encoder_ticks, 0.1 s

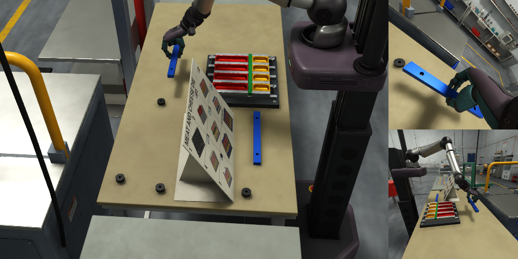R joints 15 76 -32 81 -67 -42 63, 580 -284 960, 1 0 -100, 100 -1 1, 19, tips 15 27 124, 24 61 125, 6 62 126, -10 40 58, -21 40 52. Torso joints 934. Base. Camera 324 1269 2058, 9 -71 -70, -100 -9 -3
2216,2909,1679,2969,1290,1569,2769,19,15,27,124,24,61,125,6,62,126,-10,40,58,-21,40,52,934,0,0,2048

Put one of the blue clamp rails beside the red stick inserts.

2211,2876,1665,3116,1369,1504,2634,5,18,50,117,22,51,122,5,49,120,-10,41,57,-21,40,52,933,0,0,2048
